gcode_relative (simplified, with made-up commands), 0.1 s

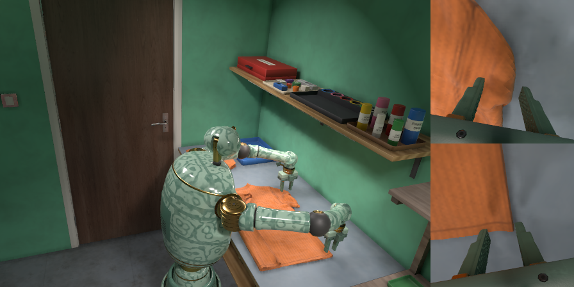R 595 -266 47, -4 0 -100, 100 1 -4, 36. L 664 245 50, 2 0 -100, 100 1 2, 49. Base. Camera -368 -1181 1107, 33 85 -42, 94 -34 5

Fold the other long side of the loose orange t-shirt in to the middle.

T1 G91 G1 X1.8 Y-0.5 Z-5.1 A-0.1 B-0.5 C0.0 S35.7
T2 G91 G1 X0.5 Y-0.2 Z-5.6 A-0.5 B-0.3 C0.0 S49.3
